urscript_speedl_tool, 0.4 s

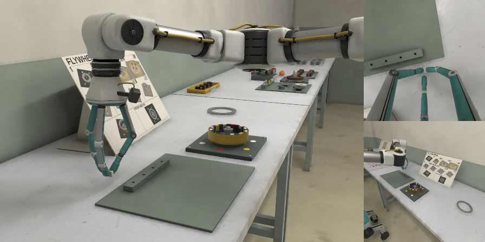R -162 315 761, -3 100 -6, -92 -5 -38, 12, tips 0 -8 200, 10 5 201, -16 9 199. Base. Camera 356, 0 26 96, 100 0 0

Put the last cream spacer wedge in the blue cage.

speedl(in_tool([0.014, -0.015, -0.012, -0.20, -0.30, -0.05]), a=5)
rq_move(243)
set_thumb([0.000, 0.000, 0.000])
set_index([0.000, 0.000, 0.000])
set_middle([0.000, 0.000, 0.000])
set_base([0.000, 0.000, 0.000])
